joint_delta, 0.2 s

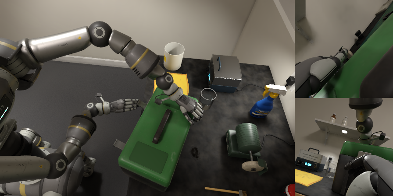R joints 50 -16 -89 66 -57 -67 121, 535 305 48, 68 47 -56, 68 -13 72, 81, tips 13 -10 103, 18 89 104, 3 89 105, -11 90 102, -24 88 86. L joints 118 29 -141 64 -154 -8 -87, 816 193 145, 29 -16 -94, -83 45 -33, 0, tips 54 -80 67, 19 -68 89, 4 -71 94, -11 -66 89, -26 -58 77. Torso joints 214. Camera 682 -277 897, -7 59 -80, 99 13 1

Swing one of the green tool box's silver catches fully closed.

R520511511547532489458500m500501500 L501506496515570506427500t500500500i500500500m500500500r500500500l500500500
